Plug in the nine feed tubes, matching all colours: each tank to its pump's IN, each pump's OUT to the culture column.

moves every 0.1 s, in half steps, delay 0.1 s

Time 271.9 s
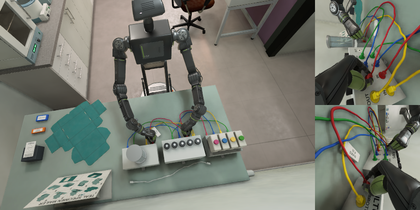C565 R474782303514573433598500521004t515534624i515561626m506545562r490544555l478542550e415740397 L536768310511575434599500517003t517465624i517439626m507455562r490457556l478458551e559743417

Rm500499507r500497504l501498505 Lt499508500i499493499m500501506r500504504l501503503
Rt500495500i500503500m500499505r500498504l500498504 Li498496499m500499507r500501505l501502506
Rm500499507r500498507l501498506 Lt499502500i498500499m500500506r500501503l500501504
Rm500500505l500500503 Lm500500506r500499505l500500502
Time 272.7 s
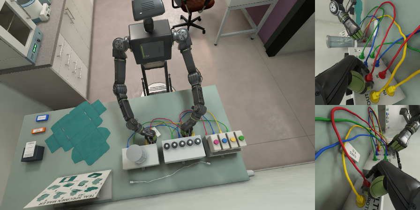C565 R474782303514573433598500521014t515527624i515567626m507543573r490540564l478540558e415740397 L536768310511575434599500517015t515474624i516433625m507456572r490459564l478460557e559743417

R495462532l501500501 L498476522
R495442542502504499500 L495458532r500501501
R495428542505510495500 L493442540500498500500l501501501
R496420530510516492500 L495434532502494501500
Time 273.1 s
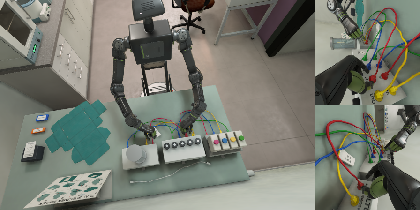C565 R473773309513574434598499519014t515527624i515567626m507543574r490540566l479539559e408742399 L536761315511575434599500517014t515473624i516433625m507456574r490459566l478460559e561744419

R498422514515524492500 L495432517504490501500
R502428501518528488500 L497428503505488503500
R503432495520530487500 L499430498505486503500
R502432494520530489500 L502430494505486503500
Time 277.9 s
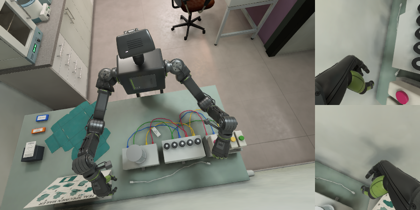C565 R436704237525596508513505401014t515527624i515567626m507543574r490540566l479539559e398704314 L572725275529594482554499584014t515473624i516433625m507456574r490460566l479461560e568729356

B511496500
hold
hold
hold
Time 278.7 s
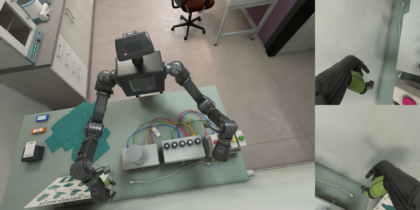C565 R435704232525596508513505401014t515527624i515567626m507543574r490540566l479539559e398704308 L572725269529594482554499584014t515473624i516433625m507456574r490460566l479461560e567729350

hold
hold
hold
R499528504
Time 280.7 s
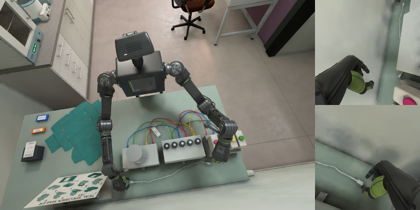C565 R432783235525596511509509401014t515527624i515567626m507543574r490540566l479539559e395742327 L572725269529594482554499584014t515473624i516433625m507456574r490460566l479461560e567729350

hold
hold
hold
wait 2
R498496499
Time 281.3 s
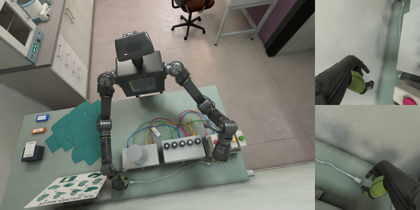C565 R430784235525596510509508401014t515527624i515567626m507543574r490540566l479539559e394743328 L572725269529594482554499584014t515473624i516433625m507456574r490460566l479461560e567729350

hold
R500496500
hold
hold
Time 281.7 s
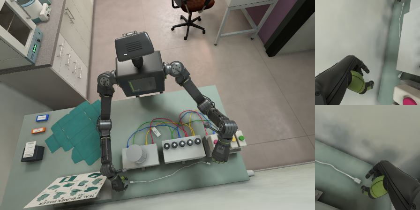C565 R430784235525596510509508401014t515527624i515567626m507543574r490540566l479539559e394742328 L571725269529594482554499584014t515473624i516433625m507456574r490460566l479461560e567729350

R515506504
R531514507
R531520507
R520524503
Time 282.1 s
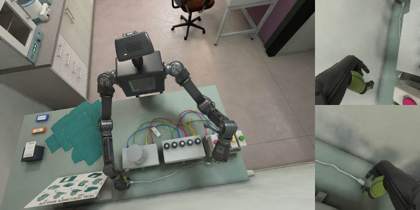C565 R434786235525596511509509401014t515527624i515567626m507543574r490540566l479539559e396743328 L571725269529594482554499584014t515473624i516433625m507456574r490460566l479461560e567729350

R510524503
R503520503500500500500
hold
hold
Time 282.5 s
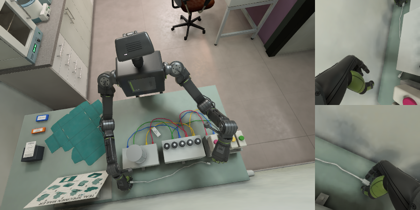C565 R437791235525596510509508401013t515527624i515566626m507543574r490540566l479539559e398744328 L571725269529594482554499584014t515473624i516433625m507456574r490460566l479461560e567729350

Ri500501499
hold
Rt500505500i500495500
Ri500497500
Rt500505500i500496500
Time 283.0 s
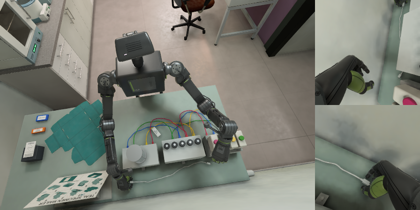C565 R437791235525596510509508401013t515528624i515566625m507543574r490540566l479539559e398744328 L572725269529594482554499584014t515473624i516433625m507456574r490460566l479461560e567729350

Rt499504500i500495500
Rt499504500i500496500
Rt500504500i501496500
Rt500505500i500495500
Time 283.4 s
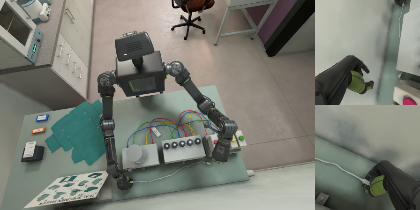C565 R437791235525596510509508401004t515533624i515561625m507543574r490540566l479539559e398744328 L572725269529594482554499584014t515473624i516433625m507456574r490460566l479461560e567729350

Rt500503499i500497499
Rt501508497i501492497m500500498r500500498l500500498
Rt501513495i502487495m500500497r500500497
Rt501514495i502487495m500500497l500500497
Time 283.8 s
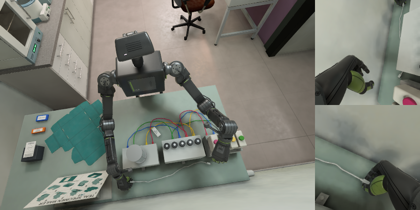C565 R437791235525596510509508401002t515535625i516560626m507543574r490540566l479539559e398744328 L572725270529594482554499584014t515473624i516433625m507456574r490460566l479461560e567729350

Ri502487495m500500497r500500497
Rm500500497r500500497l501500498
Rt502513496m500500497r500500497l501501498
Rt501508497i501491497m500500497r500500497l500501498
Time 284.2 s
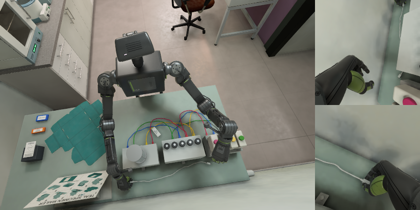C565 R437791235525596511509509401000t515536624i516559625m507544570r490540562l479540556e398744328 L572725269529594482554499584014t515473624i516433625m507456574r490460566l479461560e567729350

R498494501t502512496i502488496m500500497r500500497l500500498
R498470499t502518493i503482493m500500497l500500498
R501440498t502511497i502489497m500500497r500501498l500501498
R501414496m500500497l500501498
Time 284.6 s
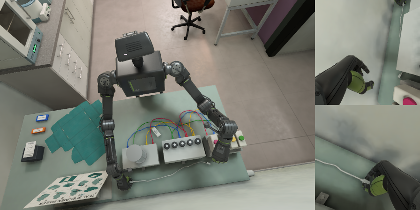C565 R436789235525596511509509401000t515536624i516559625m507544566r491540559l479540553e398744328 L571725269529594482554499584014t515473624i516433625m507456574r490460566l479461560e567729350

R501402496m500501498r499501499
R501396496498498499500r499501499l500501499
R502396499496498499500e490466476
R506394500490498497500
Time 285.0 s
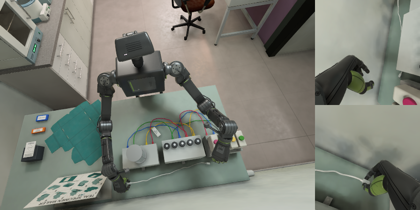C565 R437772234525596510509508401001t515536624i516559625m507545563r490541557l479541551e396739324 L571725269529594482554499584014t515473624i516433625m507456574r490460566l479461560e567729350

R512394503483496495500m500500499r500502499
R514396510476494496500
R517398513471494494500
R521402514467492493500
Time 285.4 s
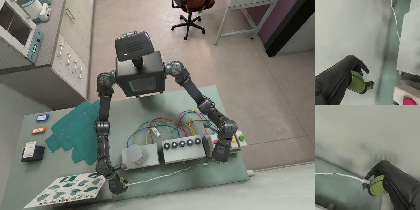C565 R439746234527596499512495401001t515536624i516559625m507545563r490543556l478542551e393735322 L571725269529594482554499584014t515473624i516433625m507456574r490460566l479461560e567729350

R523404515467492493500t502512496i502487495
R523402515467492493500t502515495i502485494
R523402515467492491500t503518494i503482493
R527404514467492491500t503520492i503480492
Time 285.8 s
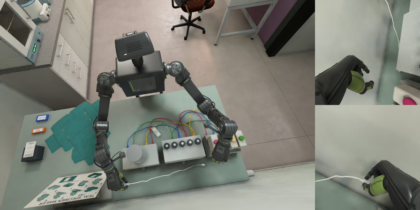C565 R444727236532592479516473405001t515536624i516559625m507545562r490543556l478542551e392735322 L571725270529594482554499584014t515473624i516433625m507456574r490460566l479461560e567729350

R536406512469492493500t503513495i502488495
R547412511472494494500t502511496i501489496
R560416508475494493500t502510497
R567424506479496494500
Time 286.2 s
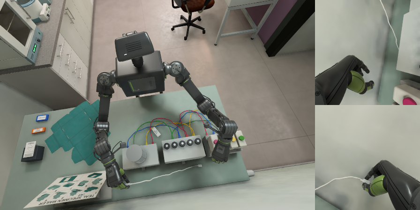C565 R451706237538583459519450416001t515536624i516559625m507545562r490543556l478542551e395732320 L571725269529594482554499584014t515473624i516433625m507456574r490460566l479461560e567729350

R569426505481496495500
R571428505480496497500e534462476
R573428506480496497500e521452475
R571430507483496495500e513444475
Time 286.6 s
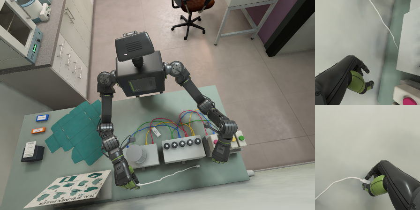C565 R469687238543573447520435427001t515535624i516559625m507545562r490543556l478542551e404725314 L572725269529594482554499584014t515473624i516433625m507456574r490460566l479461560e567729350

R571430507483496495500e509434474
R569428505483496495500t503513496i502488496e513430477
R567426504481496495500t503515495i503485495e530440483
R561420504481494495500t503518493i503483493e542450489
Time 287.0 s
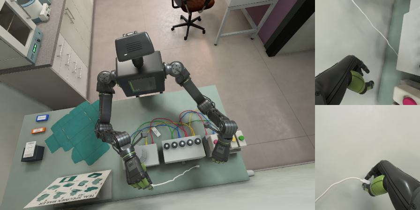C565 R486671238546564439520425437001t515536624i516559625m507545562r490543556l478542551e407711309 L572725269529594482554499584014t515473624i516433625m507456574r490460566l479461560e567729350

R551414504481494495500t503520492i503480491e546452492
R536408506479496494500t503513496i502487495e537450494
R521402506479496494500t503511497i502490497e530450496
R507398504479496494500e523450498
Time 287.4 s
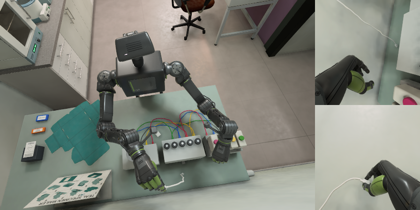C565 R498652238551553432520416450000t514536624i516558625m507545562r490543556l478542551e416700307 L572725269529594482554499584014t515473624i516433625m507456574r490460566l479461560e567729350

R499396504479496494500t503514495i502487495e515444498
R495396503481496495500t503516494i502483493
R495400503481494495500t504518493i503481492
R496404505481496495500t504521492i504479491
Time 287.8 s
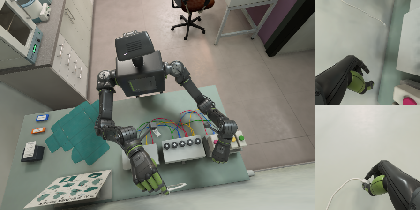C565 R500630238555540427518409463001t515536624i516559625m507545562r490543556l478542551e419687306 L572725269529594482554499584014t515473624i516433625m507456574r490460566l479461560e567729350

R495410509483496495500t504524490i504477489
R490424535485496496500t505524490i502475488
R487440563488498497500
R486466575492500498500t510520492i500479490
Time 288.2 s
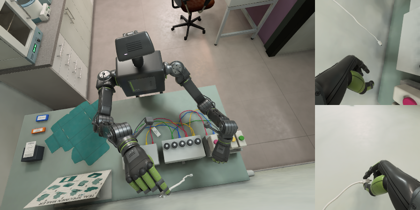C565 R500610241558529424516404476000t511538623i520558625m507545562r490543556l478542551e421676308 L572725269529594482554499584014t515473624i516433625m507456574r490460566l479461560e567729350

R486488575t510513496i501487495
R486498573t509512496i502489496e476506497
R488498573t505515494i502487495e461488500
R487500575t503518493i503484494e460478501
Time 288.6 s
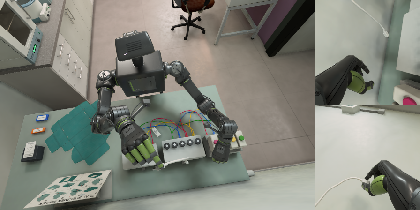C565 R497606257559526423515403480001t517536624i516558625m507545562r490543556l478542551e417678307 L572725269529594482554499584014t515473624i516433625m507456574r490460566l479461560e567729350

R487498577t502520492i503481492e466480503
R487498575t502522491i504478491e476480504
R490498574t503525489i505476489e471472507
R488498573e478476506
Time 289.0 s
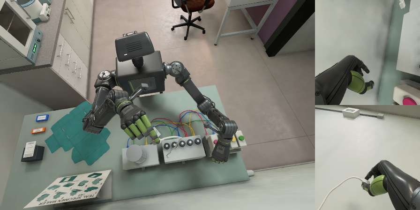C565 R495606274559526423515403480000t517536624i516558625m507545562r490543556l478542551e410673308 L571725270529594482554499584014t515473624i516433625m507456574r490460566l479461560e567729350

R488498573e490482506
R487498575t503524490
R487498569t502521492i504479491
R492496543t501518494i503482493
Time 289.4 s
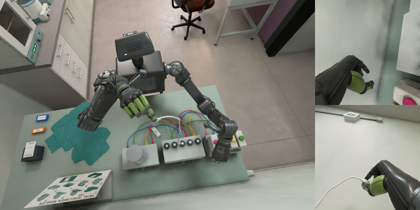C565 R493606289559526423515403479000t517536624i516558625m507545562r490543556l478542551e406668309 L572725269529594482554499584014t515473624i516433625m507456574r490460566l479461560e567729350

R496498515t501516494i503484493
Rt501510497i502490497
hold
hold
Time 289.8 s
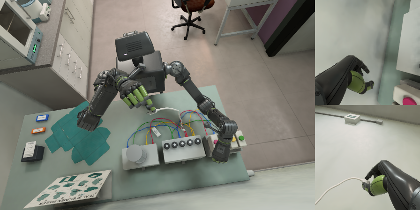C565 R492606295559526423516403479001t516536624i516559625m507545562r490543556l478542551e407667310 L572725270529594482554499584014t515473624i516433625m507456574r490460566l479461560e567729350

Ri501489496
R495498505
R495498505
hold
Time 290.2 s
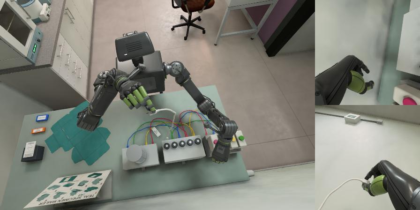C565 R492606295559526423516403479001t515536624i516559625m507545562r490543556l478542551e407667310 L572725269529594482554499584014t515473624i516433625m507456574r490460566l479461560e567729350

hold
hold
B496501500
B487502500
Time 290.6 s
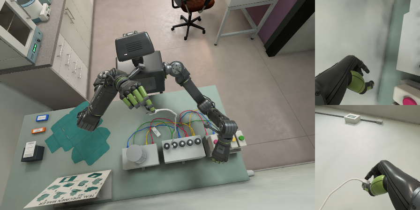C565 R492606295559526423516403479001t515536624i516558625m507545562r490543556l478542551e407667310 L572725269529594482554499584014t515473624i516433625m507456574r490460566l479461560e567729350

B475503500
B463505500
B453506500
B446507500
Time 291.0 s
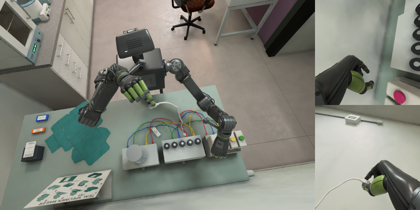C565 R492607303559526423516404479001t515536624i516558625m507545562r490543556l478542551e407666320 L572725279529594483554499584014t515473624i516433625m507456574r490460566l479461560e567730360

B441508500
B438509500
B438509500
B440508500
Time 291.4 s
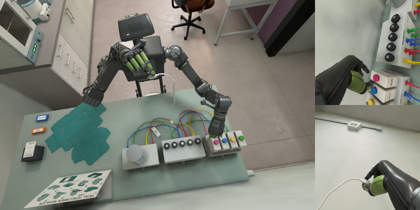C565 R492606331559526423516403480001t515536624i516558625m507545562r490543556l478542551e407667346 L572724306529594482554499584014t515473624i516433625m507456574r490460566l479461560e567729386

B443508500
B449507500
B458506500
R497500497 B468504500
